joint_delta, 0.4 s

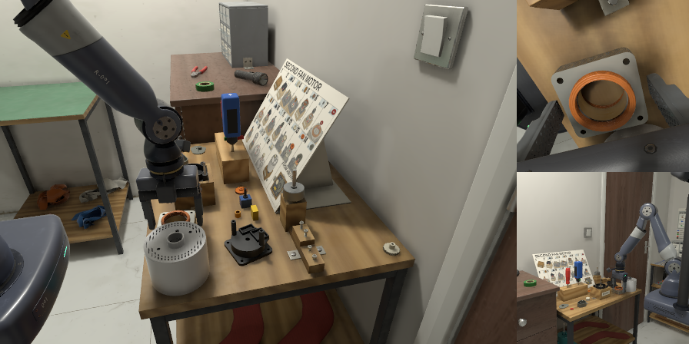R joints -19 34 111 0 35 -63, 389 115 34, 1 0 -100, 99 -14 0, 88. Torso joints 476. Base. Camera 435 -463 468, 20 85 -50, 97 -23 -1

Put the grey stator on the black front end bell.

R500515501500483500500 B500500500
